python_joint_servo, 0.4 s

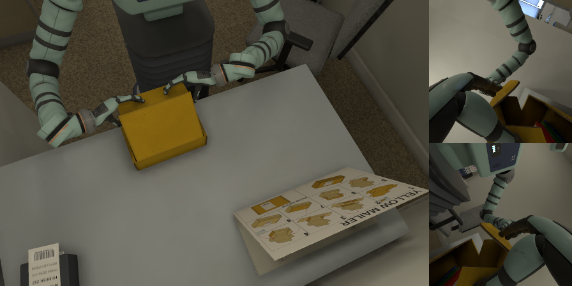R joints 20 40 4 102 156 -116 -45, 387 -215 954, 8 64 -76, -36 73 58, 79, tips 14 -6 103, 18 82 106, 4 90 106. L joints 36 26 -34 113 104 -63 -41, 378 -59 954, 15 -63 -76, 29 77 -57, 81, tips 12 11 103, 18 -90 104, 3 -90 105. Torso joints 245. Base. Camera 844 -183 1760, -33 19 -93, 36 93 6
right.servo_j([0.347, 0.697, 0.074, 1.781, 2.727, -2.028, -0.792])
right.gripper.move(0.079)
right.move_thumb(0.014, -0.006, 0.103)
right.move_index(0.018, 0.082, 0.106)
right.move_middle(0.004, 0.090, 0.106)
left.servo_j([0.635, 0.462, -0.601, 1.977, 1.820, -1.105, -0.719])
left.gripper.move(0.081)
left.move_thumb(0.012, 0.011, 0.103)
left.move_index(0.018, -0.090, 0.104)
left.move_middle(0.003, -0.090, 0.105)
torso.move(0.245)
base.move(0.000, 0.000, 0.000)

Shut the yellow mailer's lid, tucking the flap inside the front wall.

right.servo_j([0.348, 0.696, 0.073, 1.779, 2.726, -2.029, -0.793])
right.gripper.move(0.075)
right.move_thumb(0.014, -0.005, 0.104)
right.move_index(0.017, 0.075, 0.107)
left.servo_j([0.636, 0.462, -0.601, 1.976, 1.821, -1.105, -0.720])
left.move_index(0.018, -0.089, 0.105)
left.move_middle(0.004, -0.089, 0.105)
